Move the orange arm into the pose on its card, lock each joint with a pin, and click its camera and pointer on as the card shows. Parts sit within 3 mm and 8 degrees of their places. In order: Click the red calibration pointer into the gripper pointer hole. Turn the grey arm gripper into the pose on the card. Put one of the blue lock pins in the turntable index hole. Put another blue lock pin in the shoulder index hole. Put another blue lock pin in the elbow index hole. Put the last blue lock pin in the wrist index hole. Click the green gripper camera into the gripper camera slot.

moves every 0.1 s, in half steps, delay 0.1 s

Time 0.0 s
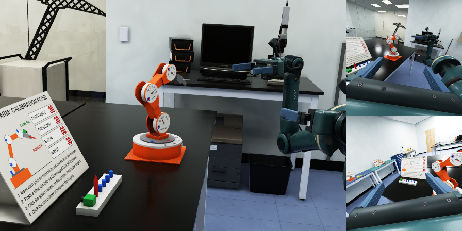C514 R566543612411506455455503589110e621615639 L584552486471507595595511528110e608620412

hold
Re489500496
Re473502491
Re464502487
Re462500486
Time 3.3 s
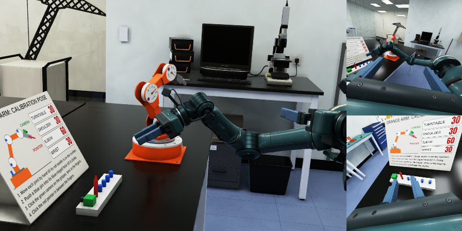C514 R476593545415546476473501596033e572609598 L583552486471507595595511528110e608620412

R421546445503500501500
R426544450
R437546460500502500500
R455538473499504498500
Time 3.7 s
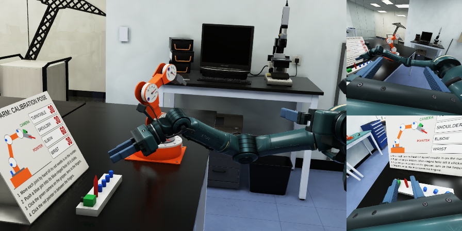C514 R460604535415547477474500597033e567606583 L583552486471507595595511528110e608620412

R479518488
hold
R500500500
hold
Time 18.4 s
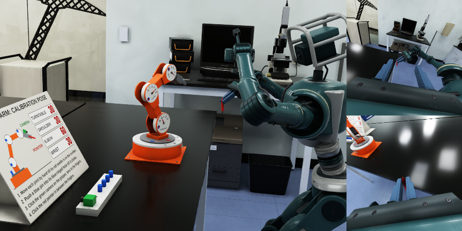C514 R567604763424557469462500593011e671609801 L568543683506522597600495495058e572570566

L423504456495488469500
L417506451493488468500
L418506449493490468500e508508491
L420510449494490466500e507502493
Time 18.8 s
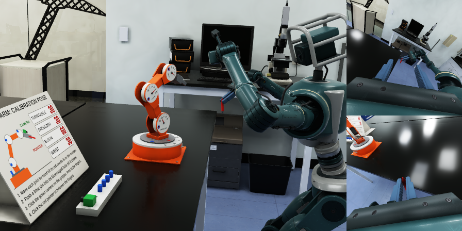C514 R567604763424557469462500593011e671609801 L550544672504525597596471504058e574573563

L426512450494490466500
L433516456495488469500
L438520461495484471500
L441524465495482471500
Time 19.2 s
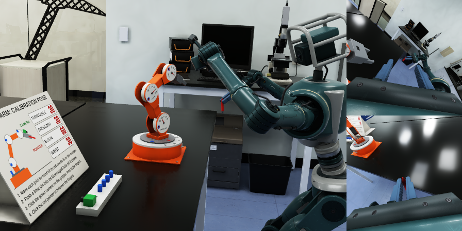C514 R567604763424557469462500593011e671609801 L534547662501528596585449514058e575574563

L444526472497480471500
L449524477499478473500
L455524480500476476500
L460524485502474476500
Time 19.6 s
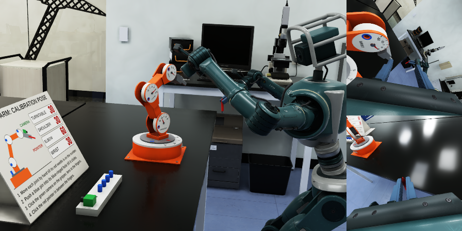C514 R567604763424557469462500593011e671609801 L523553657492529595569433527058e576575562

L464522487504474478500
L467518490505472481500
L471516493505472481500
L474514495507470483500
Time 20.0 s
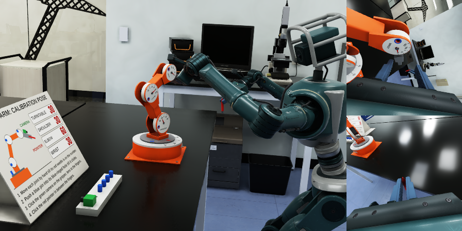C514 R567604763424557469462500593011e671609801 L515558654475528593548420537058e578577560

L478512498509470485500
L482508501508470487500
L487504502510472490500
L494500501507482493500
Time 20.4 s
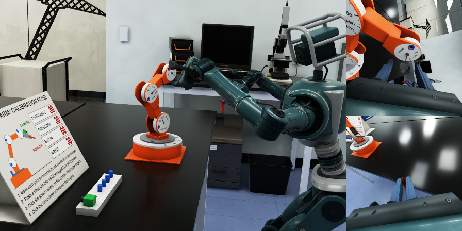C514 R567604763424557469462500593011e671609801 L511559654459525588533414540058e581578558

hold
hold
hold
hold
L495508528
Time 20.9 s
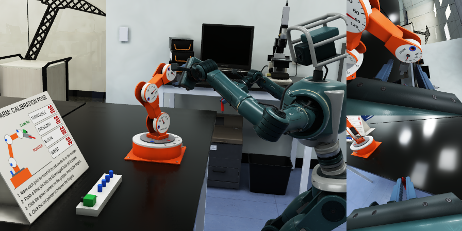C514 R567604763424557469462500593011e671609801 L511559654457525587531414540058e581578558

L489514553
L484516554500502500500
L484512542
L486510534e480486519
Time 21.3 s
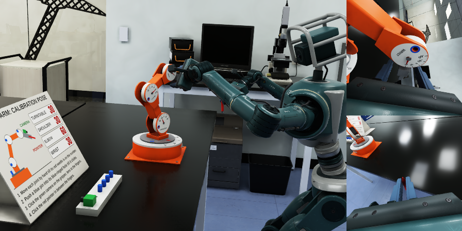C514 R567604763424557469462500593011e671609801 L508562665458525587531414540058e575576563

L486510532
L491504519
L497502506
hold
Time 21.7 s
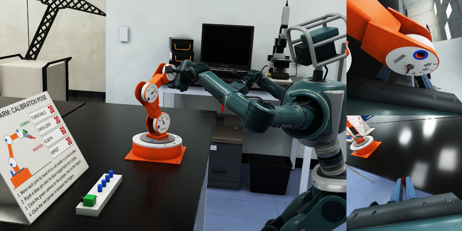C514 R567604763424557469462500593011e671609801 L506563669458525587531413540058e572574565

L500500500500500500460
L500500500500500500460
L500500500500500500460
L500500500500500500460
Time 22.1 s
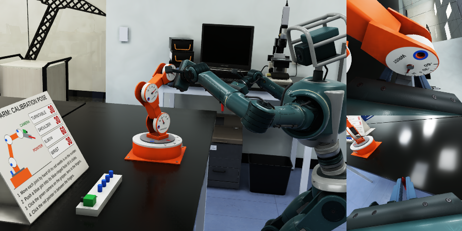C514 R567604763424557469462500593011e671609801 L506563669458525587531413540039e572574565

L500500500500500500461
hold
hold
hold
L500498512500492498500
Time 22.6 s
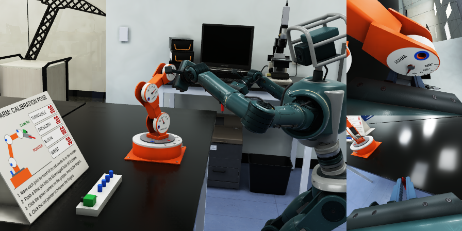C514 R567604763424557469462500593011e671609801 L506563669458525587531413539028e572574565

L499496526500482498500
L500496545498474500500
L500494559498470500500
L494492570498468500500
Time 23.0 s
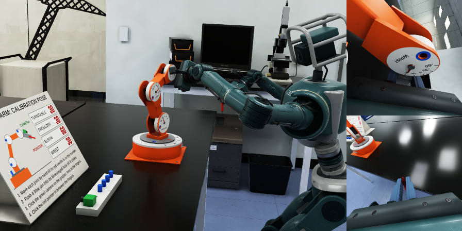C514 R567604763424558469462499593011e671609801 L504564676442524578522412543028e569569569

L487494575498468500500
L481498574498468500500
L475502571498470500500
L470506568498472500500
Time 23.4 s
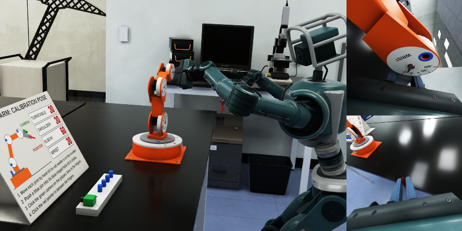C514 R567604763424558470462499593011e671609801 L498565689423524560509412546028e559564585

L465508563498472500500e463480593
L457512557498472500500e469482594
L454514555498474500500e475488593
L451518548498474500500e480498592
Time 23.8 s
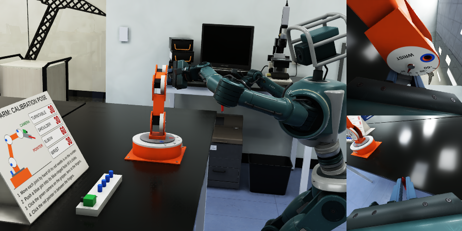C514 R567604763424558469462499593011e671609801 L488569699412523541498411546028e552562604

L448518544498474500500e486500589
L445520537500476500500
L445520533500476500500
L447522525498478500500
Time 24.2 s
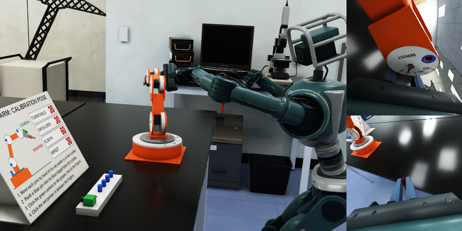C514 R567604763424558470462499593011e671609801 L473575705405523520488411544028e549564622

L456520521498482500500
L467514516498488500500
L477508514498492500500
L490502512498496500500
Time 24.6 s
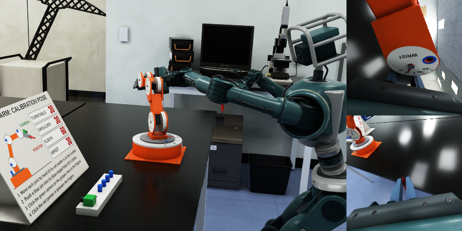C514 R567604763424557469462499593011e671609801 L467578706403523511484411542028e549567632

L498498512
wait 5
L498500512494500499500
L498504512491500496500
L498502512
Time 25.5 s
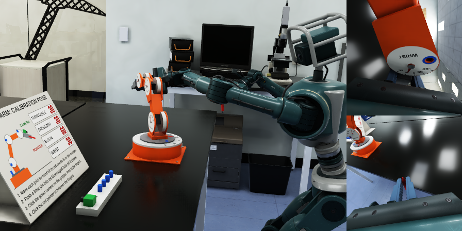C514 R567604763424558469462499593011e671609801 L466579706403523509483411543028e549568633

hold
hold
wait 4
L500500502500500500500
hold
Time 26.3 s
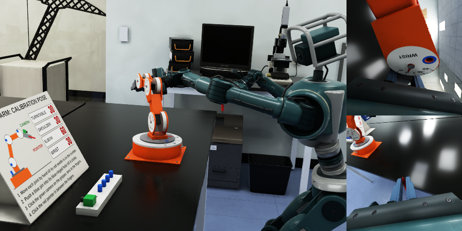C514 R567604763424557469462499593011e671609801 L466579706403524509482412544028e549568633

hold
hold
L500500500
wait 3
L500500500500500500526
hold
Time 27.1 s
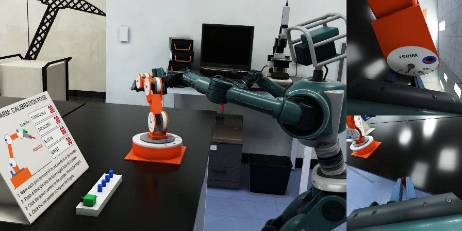C514 R567604763424557469462500593011e671609801 L466579706403524509482412544028e549568633

hold
hold
hold
hold
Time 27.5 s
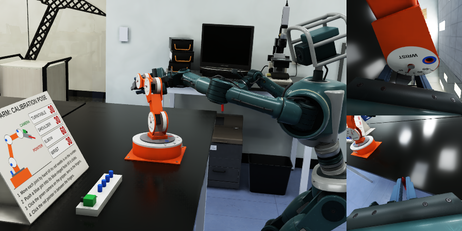C514 R567604763424557469462500593011e671609801 L466579706403524509482412544054e549568633

hold
hold
L516494503496502499500
L535488506
L554484503498500500500
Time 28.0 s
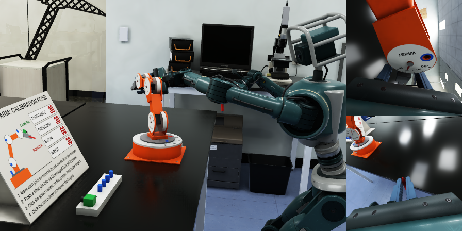C514 R567604763424557469462500593011e671609801 L470578707403524509483413546054e549566632

L566482495498498498478
L576480481493498495500
L584480464487498492500e507464461
L576486440480498484500e510462445
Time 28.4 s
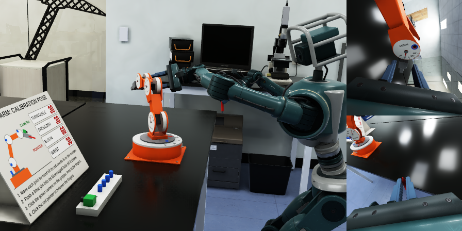C514 R567604763424557469462500593011e671609801 L486574703404528507479416550033e550561625

L561492421476500477500e512470433
L550496411474504475500e514478421
L547498407474508475500e517484414
L544502402474514477500e523492407
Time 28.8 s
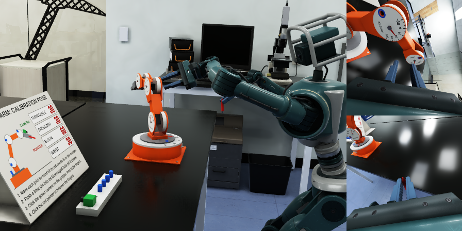C514 R567604763424557469462500593011e671609801 L499573684410544503469432566032e553556608

L538506401475518479500
L526510399476522484500
L518514396478524488500
L508520396481526491500
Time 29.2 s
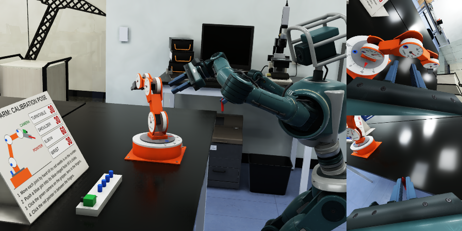C514 R567604763424557469462500593011e671609801 L506575662417555509474448581032e560559585

L500522396483528493500
L489528401486528498500
L481532403487526502500
L474534404489524502500
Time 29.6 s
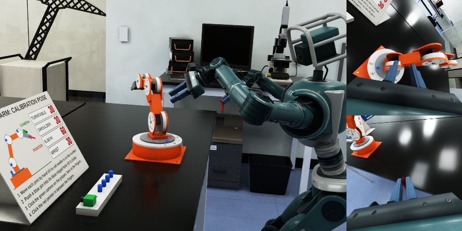C514 R567604763424557469462500593011e671609801 L503582638421558521494459591032e574572564

L470534407491522503500
L463538408491520505500
L459538411493518507500
L457540411493516507500
